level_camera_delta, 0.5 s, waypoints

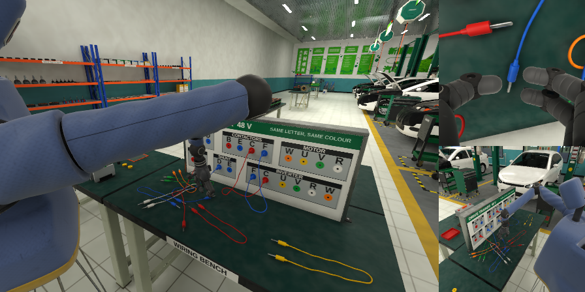R -59 598 906, 15 98 10, -53 0 85, 24, tips 0 -24 159, 15 23 160, -15 23 160. Base. Camera 642, 0 34 94, 100 -1 0

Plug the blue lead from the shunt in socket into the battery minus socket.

R497526504500504500499t500500500i500500500m500500500 B500500500
